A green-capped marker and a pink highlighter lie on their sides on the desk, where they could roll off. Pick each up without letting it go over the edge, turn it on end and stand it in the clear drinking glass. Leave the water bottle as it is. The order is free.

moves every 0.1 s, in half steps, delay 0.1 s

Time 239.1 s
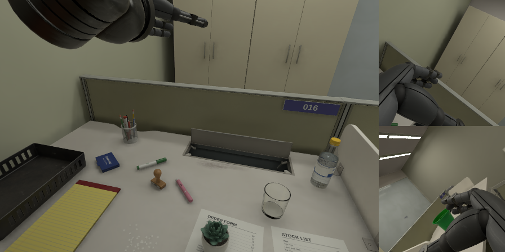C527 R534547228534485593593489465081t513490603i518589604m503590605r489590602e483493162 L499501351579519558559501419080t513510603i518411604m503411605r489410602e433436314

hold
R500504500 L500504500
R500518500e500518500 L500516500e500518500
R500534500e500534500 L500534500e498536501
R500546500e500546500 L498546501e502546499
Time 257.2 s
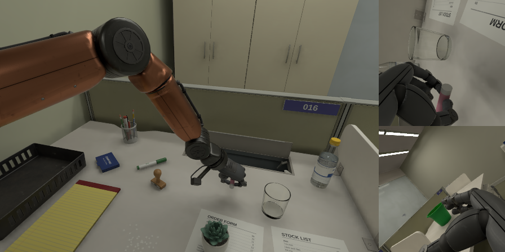C527 R534567228534485593593489465081t513490603i518589604m503590605r489590602e483513162 L538619377513591540405500530004t515474591i516452592m506462553r492465548e467514350

L514470488486494499500
L521454481477490497500
L528444477472486495500
L534436476469484495500
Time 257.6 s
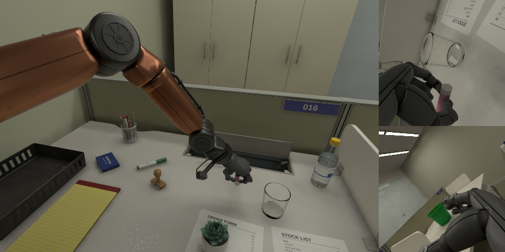C527 R534567228534485593593489465081t513490603i518589604m503590605r489590602e483513162 L541612374512595529403505524004t515474591i516452592m506462553r492465548e462513354

L535436477468484496500
L533438477468484496500
L533442474468484496500
L535446473468482496500
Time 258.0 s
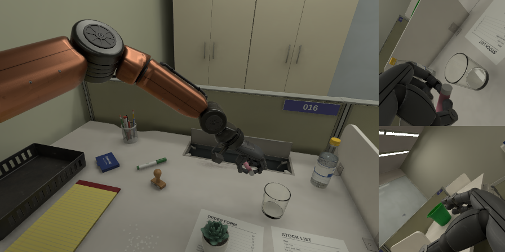C527 R534567228534485593593489465081t513490603i518589604m503590605r489590602e483513162 L548599368513599507401512510004t515474591i516452592m506462553r492465548e453517361

L532454475466482497500
L533458477468484496500
L533466477468484496500
L533470474467484494500
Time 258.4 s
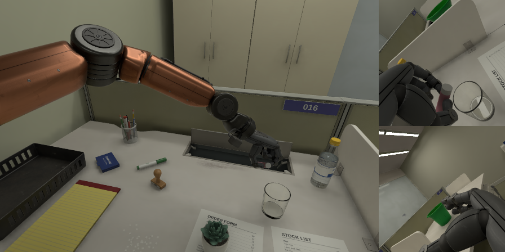C527 R534567228534485593593489465081t513490603i518589604m503590605r489590602e483513162 L555589362516597484401515493004t515474591i516452592m506462553r492465548e453519361

L532476475468482496500
L530482476468482496500
L532486475468482496500
L530496476468484496500
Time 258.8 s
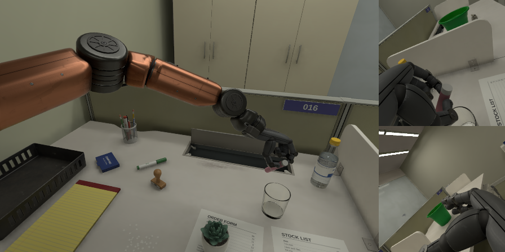C527 R534567228534485593593489465081t513490603i518589604m503590605r489590602e483513162 L562584356523590463404515476004t515474591i516452592m506462553r492465548e455522360

L528506477470486496500
L520520482480488498500
L512530489487492498500
L504522495
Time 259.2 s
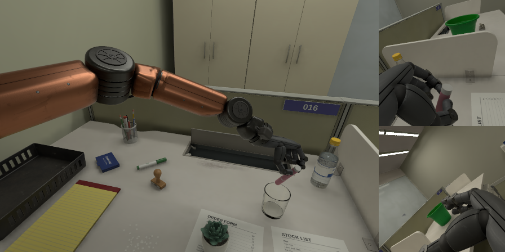C527 R534567228534485593593489465081t513490603i518589604m503590605r489590602e483513162 L568587351529581450407512465004t515474591i516452592m506462553r492465548e458528359

hold
hold
hold
hold
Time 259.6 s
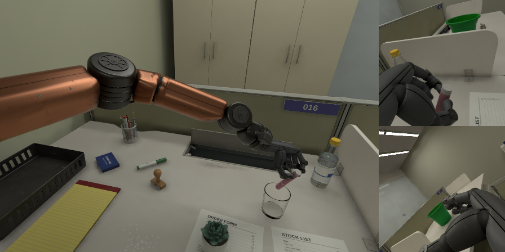C527 R534567228534485593593489465081t513490603i518589604m503590605r489590602e483513162 L568589351530580448408511464004t515474591i516452592m506462553r492465548e459531359

L499510503497500499500
L499524505
L498538508496500498500
L499546510496502498500
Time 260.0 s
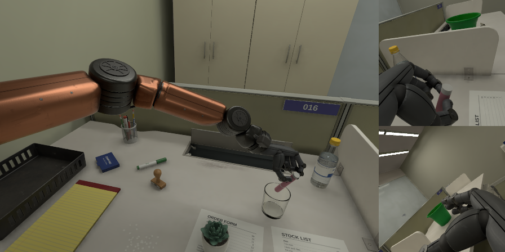C527 R534567228534485593593489465081t513490603i518589604m503590605r489590602e483513162 L568592352531579447408511464004t515474591i516452592m506462553r492465548e459534359

L497552511495502499500
L499552510496500498500
L500542507
L499528505
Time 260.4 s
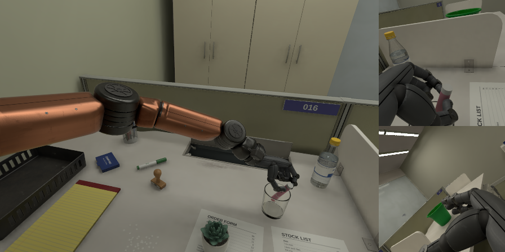C527 R534567228534485593593489465081t513490603i518589604m503590605r489590602e483513162 L568603354531577445407512464004t515474591i516452592m506462553r492465548e459546357

L500518504500500500500
L499514503t500497499i500503498
L500508500t500499500i500501500
Lt500501500i500499500
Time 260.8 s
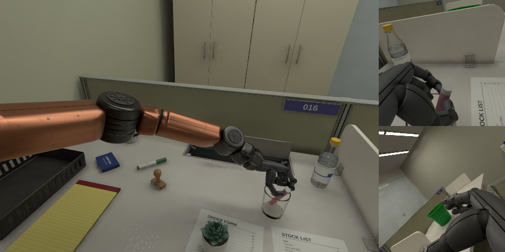C527 R534567228534485593593489465081t513490603i518589604m503590605r489590602e483513162 L568608355531577445407512464005t514474591i515452592m506462553r492465548e460551356

Lt500503500i500497500
Lt500505501i500495500
Lt499509500i499489500m500501504r500501503
Lt500504500i499491500m500501506r500501505
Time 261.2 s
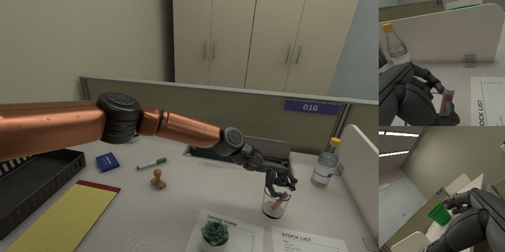C527 R534567228534485593593489465081t513490603i518589604m503590605r489590602e483513162 L568608355531577445407512464011t514479591i515447592m506462553r492465548e460551356

Lt500501499i499495499m500501506
Lm500500505r500501504
hold
Lr500500502
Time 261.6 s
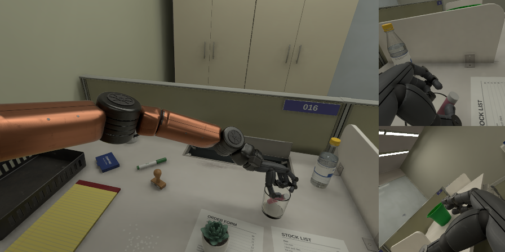C527 R534567228534485593593489465081t513490603i518589604m503590605r489590602e483513162 L568608355531577445407512464017t514481591i514440591m506464561r492466554e460551356

hold
Lm500500501
L498496501t499503500i499497500
L496478498500502500500
L490458494502504499500e480470518
L466446501510510497500i500499500e462458533
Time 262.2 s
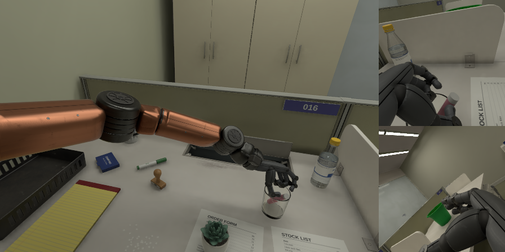C527 R534567228534485593593489465081t513490603i518589604m503590605r489590602e483513162 L567606355531577444407512464020t513483590i514438591m506463562r492466555e459550356

L439446514517518497500e440454541
L421464527520522495500
L414486535524526493500
L413502541524528493500
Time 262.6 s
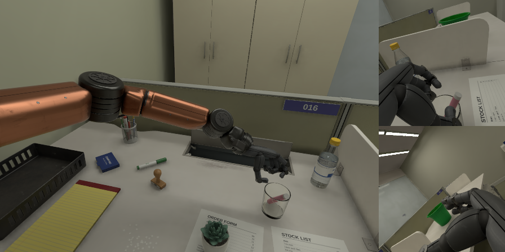C527 R534567228534485593593489465081t513490603i518589604m503590605r489590602e483513162 L556596357527582450404517477021t513484590i514437591m506463562r492466555e447541364

L412508543524528493500
L413508545524526493500
L413506545526526492500
L411502546526528492500
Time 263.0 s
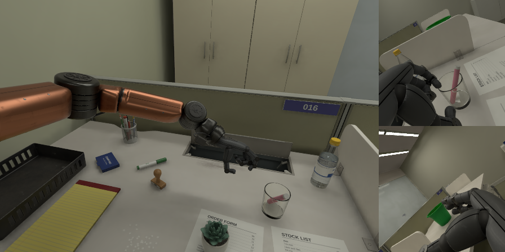C527 R534567228534485593593489465081t513490603i518589604m503590605r489590602e483513162 L536598367522590462403524500021t513484590i514437591m506463562r492466555e431543369

L412500548524528493500e436510504
L413496550524526493500e439508502
L413494550524526493500e443504500
L413494550526526492500e443500498
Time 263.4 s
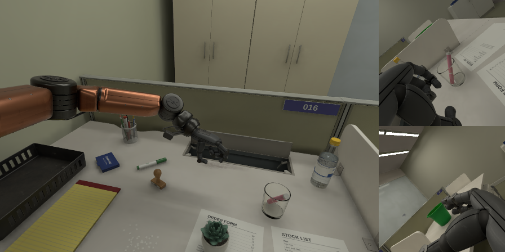C527 R534567228534485593593489465081t513490603i518589604m503590605r489590602e483513162 L517598378521595475407527524021t513484590i514437591m506463562r492466555e417545370

L413498550526526492500e447500496
L412504548524526493500e449508492
L413514545524526493500e453512490
L414522542526526492500
